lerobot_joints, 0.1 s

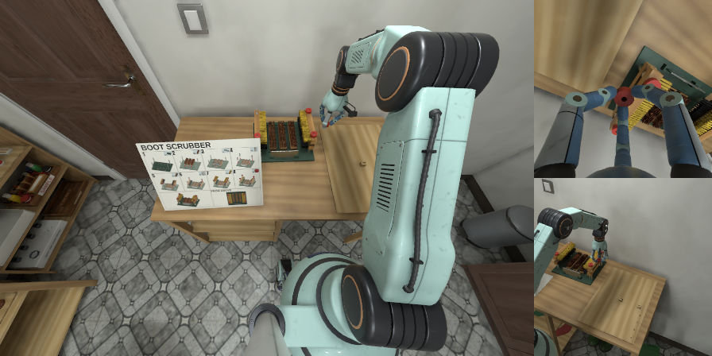R joints 4 42 74 1 58 -95, 600 -44 182, 1 0 -100, -1 100 0, 25, tips 0 -19 147, 19 11 146, -18 10 147. Torso joints 307. Base. Head 0 62. Camera 32 212 741, 47 0 -88, 0 -100 0
{"j1.pos": 4.3, "j2.pos": 42.0, "j3.pos": 74.2, "j4.pos": 0.6, "j5.pos": 58.0, "j6.pos": -94.9, "grip.pos": 18, "thumb_x.pos": 0.0, "thumb_y.pos": -19.1, "thumb_z.pos": 146.9, "index_x.pos": 19.0, "index_y.pos": 11.2, "index_z.pos": 146.2, "middle_x.pos": -18.1, "middle_y.pos": 10.1, "middle_z.pos": 146.7, "t1.pos": 307.5, "forward.pos": 0.0, "left.pos": 0.0, "turn_left.pos": 0.0, "pan.pos": 0.1, "tilt.pos": 62.0}

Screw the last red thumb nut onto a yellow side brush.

{"j1.pos": 4.1, "j2.pos": 41.9, "j3.pos": 74.4, "j4.pos": 0.5, "j5.pos": 57.9, "j6.pos": -94.7, "grip.pos": 7, "thumb_x.pos": 0.0, "thumb_y.pos": -13.1, "thumb_z.pos": 143.9, "index_x.pos": 12.4, "index_y.pos": 7.6, "index_z.pos": 143.3, "middle_x.pos": -10.1, "middle_y.pos": 7.1, "middle_z.pos": 142.7, "t1.pos": 307.6, "forward.pos": 0.0, "left.pos": 3.1, "turn_left.pos": 0.0, "pan.pos": 0.0, "tilt.pos": 62.0}
